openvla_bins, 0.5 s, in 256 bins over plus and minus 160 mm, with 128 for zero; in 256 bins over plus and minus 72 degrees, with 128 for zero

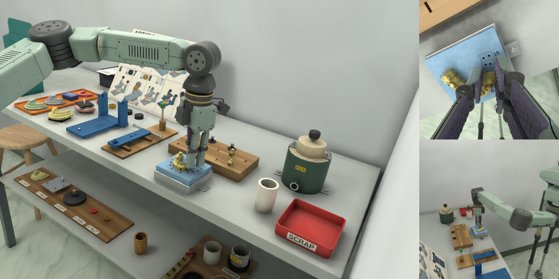R -41 46 795, -10 90 43, 52 42 -75, 14. Base. Camera 461, 10 -89 -43

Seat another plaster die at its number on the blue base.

127 132 130 128 128 128 20 128 128 128
